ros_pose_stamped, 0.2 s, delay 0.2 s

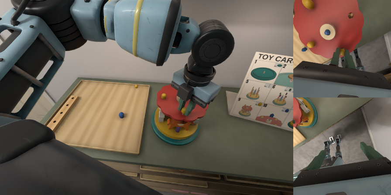R 300 -246 364, 0 0 -100, 0 -100 0, 110. L 444 11 190, 0 0 -100, -48 -88 0, 17. Base. Head 23 46. Camera 176 31 492, 64 27 -72, 39 -92 0
right_pose: {position: {x: 0.3002, y: -0.2462, z: 0.3638}, orientation: {x: -1.000, y: 0.000, z: 0.000, w: 0.000}}
right_gripper: {position: 0.1100}
left_pose: {position: {x: 0.4443, y: 0.0108, z: 0.1899}, orientation: {x: -0.969, y: 0.248, z: 0.001, w: 0.000}}
left_gripper: {position: 0.0167}
base: {forward: 0.0000, left: 0.0000, turn_left: 0.000}
head: {pan: 0.400, tilt: 0.801}

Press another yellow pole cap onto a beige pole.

right_pose: {position: {x: 0.2998, y: -0.2462, z: 0.3640}, orientation: {x: -1.000, y: 0.000, z: 0.000, w: 0.000}}
left_pose: {position: {x: 0.4443, y: 0.0109, z: 0.1933}, orientation: {x: -0.969, y: 0.248, z: 0.001, w: 0.000}}
left_gripper: {position: 0.0080}
